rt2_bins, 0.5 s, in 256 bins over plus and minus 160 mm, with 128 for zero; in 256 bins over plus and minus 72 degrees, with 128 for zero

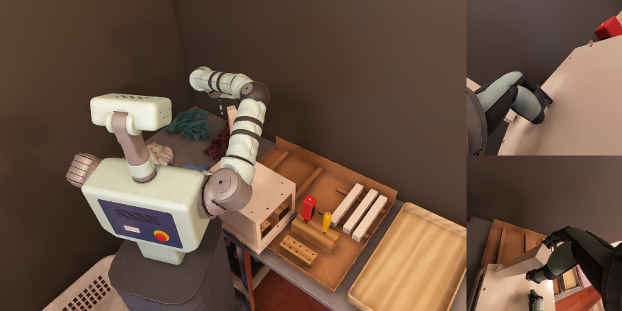R 520 -76 494, -1 0 -100, 50 -86 0, 61, tips 13 3 104, 17 76 105, 3 76 105. L 377 -156 245, 35 -24 -91, -75 51 -42, 0, tips 18 -37 67, 15 -38 104, 5 -37 62. Base. Camera -584 -503 1373, 67 27 -69, 29 -95 -9

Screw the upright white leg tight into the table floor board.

0 132 120 131 129 127 128 63 128 128 128 128 128 128 128 128 128 128 128 128 128 128 128 255 128 128 128 128 128 128 128 128 128 128 128 128
